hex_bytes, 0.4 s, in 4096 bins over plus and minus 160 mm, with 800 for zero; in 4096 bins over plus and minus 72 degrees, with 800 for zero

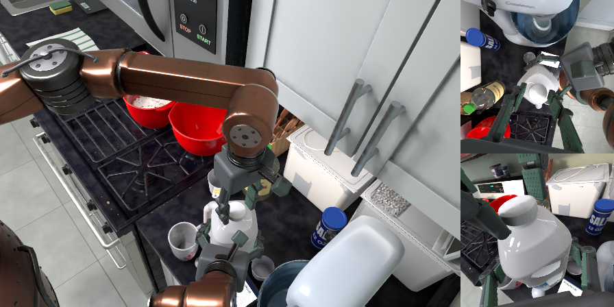R 50 742 365, 17 58 80, 98 1 -22, 108. L 52 624 360, 0 100 0, -84 0 -55, 55. Camera 930, 5 77 63, 100 -6 0

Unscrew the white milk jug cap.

8008008008008008004348018037FA800800C3A999
